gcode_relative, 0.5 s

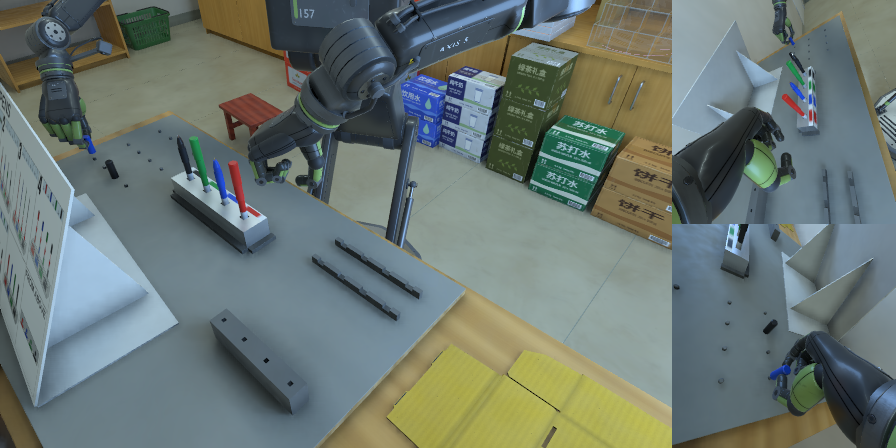R 365 -474 871, 1 0 -100, 83 56 1, 3, tips 18 33 107, 18 58 109, 7 44 66, -10 42 59, -21 40 53. L 521 79 985, -1 0 -100, -3 100 0, 10, tips 17 -29 107, 18 -65 108, 7 -44 74, -10 -40 66, -22 -39 60. Base. Camera 981 314 1361, -71 -26 -66, -32 95 -3

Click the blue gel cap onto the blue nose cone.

T1 G91 G1 X22.1 Y83.5 Z74.2 A0.0 B0.0 C0.0 S0.0
T2 G91 G1 X-0.3 Y0.0 Z0.2 A0.0 B0.0 C0.0 S9.8
